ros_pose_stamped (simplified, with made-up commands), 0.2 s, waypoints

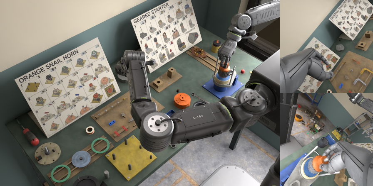R 375 -138 176, 0 -2 -100, -18 98 -2, 19, tips 13 23 105, 21 55 105, 6 54 105, -9 36 47, -18 35 43. L 534 323 271, 0 0 -100, -97 26 0, 14, tips 13 -21 104, 13 -58 106, 5 -37 62, -8 -34 55, -18 -33 49. Base. Camera -176 865 1164, 51 -43 -74, -66 -75 -1
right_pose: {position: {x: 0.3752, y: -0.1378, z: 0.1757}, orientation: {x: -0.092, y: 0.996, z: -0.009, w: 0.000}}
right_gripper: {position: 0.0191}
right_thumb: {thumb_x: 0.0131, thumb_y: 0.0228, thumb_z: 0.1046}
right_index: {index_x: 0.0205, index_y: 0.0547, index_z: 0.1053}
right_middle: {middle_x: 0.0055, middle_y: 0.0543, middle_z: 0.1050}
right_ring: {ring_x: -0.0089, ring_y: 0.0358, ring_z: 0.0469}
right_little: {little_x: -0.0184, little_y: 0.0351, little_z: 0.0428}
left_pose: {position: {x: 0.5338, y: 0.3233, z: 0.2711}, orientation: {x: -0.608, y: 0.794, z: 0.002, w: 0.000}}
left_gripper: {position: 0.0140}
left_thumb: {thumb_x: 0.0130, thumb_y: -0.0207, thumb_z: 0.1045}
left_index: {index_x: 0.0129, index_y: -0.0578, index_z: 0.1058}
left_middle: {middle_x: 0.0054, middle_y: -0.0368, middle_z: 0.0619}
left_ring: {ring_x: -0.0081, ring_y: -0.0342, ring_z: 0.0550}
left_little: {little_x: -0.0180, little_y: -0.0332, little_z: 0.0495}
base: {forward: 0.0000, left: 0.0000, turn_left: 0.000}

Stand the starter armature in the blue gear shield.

right_pose: {position: {x: 0.3757, y: -0.1384, z: 0.1752}, orientation: {x: -0.091, y: 0.996, z: -0.009, w: 0.000}}
right_gripper: {position: 0.0039}
right_thumb: {thumb_x: 0.0159, thumb_y: 0.0468, thumb_z: 0.0955}
right_index: {index_x: 0.0177, index_y: 0.0421, index_z: 0.1008}
right_middle: {middle_x: 0.0044, middle_y: 0.0435, middle_z: 0.1002}
right_ring: {ring_x: -0.0086, ring_y: 0.0356, ring_z: 0.0470}
right_little: {little_x: -0.0180, little_y: 0.0349, little_z: 0.0430}
left_pose: {position: {x: 0.5335, y: 0.3235, z: 0.2712}, orientation: {x: -0.608, y: 0.794, z: 0.002, w: 0.000}}
left_gripper: {position: 0.0143}
left_thumb: {thumb_x: 0.0132, thumb_y: -0.0208, thumb_z: 0.1047}
left_index: {index_x: 0.0129, index_y: -0.0575, index_z: 0.1058}
left_middle: {middle_x: 0.0054, middle_y: -0.0369, middle_z: 0.0621}
left_ring: {ring_x: -0.0082, ring_y: -0.0342, ring_z: 0.0546}
left_little: {little_x: -0.0177, little_y: -0.0333, little_z: 0.0488}
base: {forward: 0.0000, left: 0.0002, turn_left: 0.000}
